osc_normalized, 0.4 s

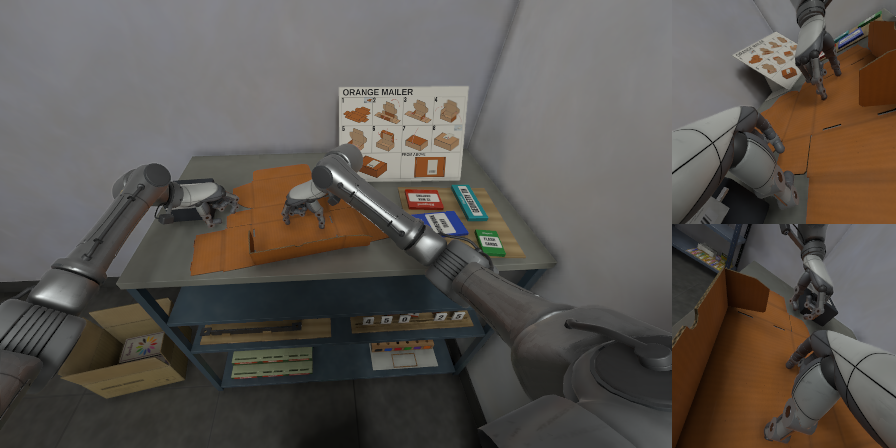R 710 -128 857, 2 -1 -100, 50 87 1, 57, tips 10 0 134, 14 100 135, 7 47 79, -11 44 70. L 801 76 864, 11 -25 -96, -39 88 -27, 17, tips 16 -27 122, 18 -74 124, 7 -47 80, -11 -44 71. Base. Head -19 44. Camera 130 -26 1409, 69 -24 -69, -32 -95 0

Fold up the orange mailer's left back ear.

[0.000, 0.000, 0.000, 0.000, 0.000, 0.000, -0.07, 0.000, 0.000, 0.000, 0.000, 0.000, 0.000, 0.000, 0.000, 0.000, 0.000, 0.000, 0.000, 0.009, -0.004, -0.048, 0.006, -0.003, -0.005, 0.67, 0.000, 0.000, 0.000, 0.000, 0.000, 0.000, 0.000, 0.000, 0.000, 0.000, 0.000, 0.000, 0.000, 0.000, 0.000, 0.000, 0.000]
